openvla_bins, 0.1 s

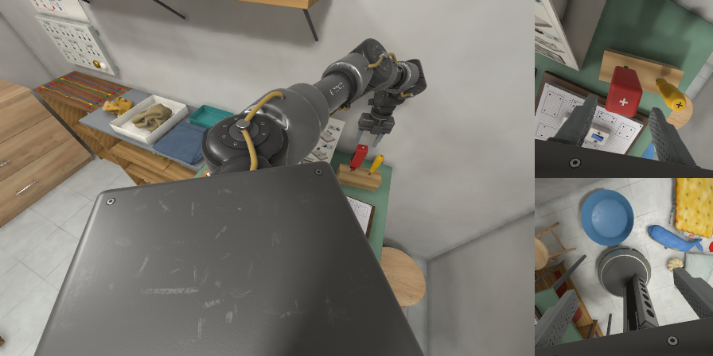R 325 504 -41, 0 61 79, -50 68 -53, 110. L 402 -145 831, 0 62 79, 97 18 -14, 60. Base. Head 80 52. Camera 821, 0 -61 -79

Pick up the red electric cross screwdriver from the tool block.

128 128 128 128 128 128 255 128 129 129 128 128 128 139 128 128 128 128 128
